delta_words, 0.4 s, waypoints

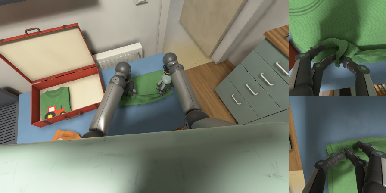R 156 762 422, 9 97 -24, -93 0 -36, 0, tips 0 9 139, 23 56 147, 0 21 153, -23 56 147. L -106 748 373, 0 99 -11, 100 0 -1, 1, tips 0 12 144, 23 -43 150, 0 -6 148, -23 -42 150. Base. Head -5 64. Camera 800, 0 90 44, 100 0 0

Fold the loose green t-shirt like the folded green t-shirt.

R right 4 up 8 near 10 tipaway 2 tipleft 1t500515487i500502499m500461483r500502500 L right 5 up 20 near 20 tipaway 2 ccw 5 close 1t500490496i500492499m500511495r500491499 B499500500
